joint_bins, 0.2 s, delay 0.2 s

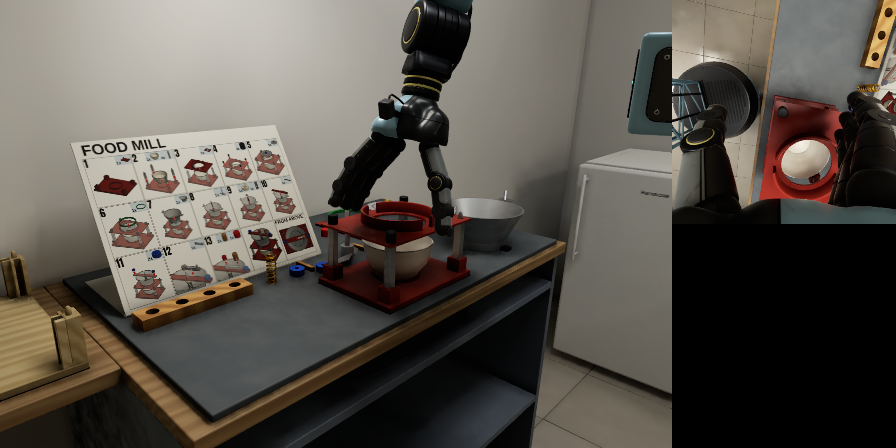R joints 35 40 27 141 32 2 -37, 478 8 183, 9 29 -95, 99 -17 5, 152, tips 0 -91 176, 30 91 177, 0 89 178, -30 91 178. Torso joints 687. Base. Camera 175 722 393, 47 -83 -29, -87 -50 0

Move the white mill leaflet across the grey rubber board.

105 120 108 115 124 147 145 226 128 134 128 128 123 128 128 122 128 128 122 128 128 128 128 128
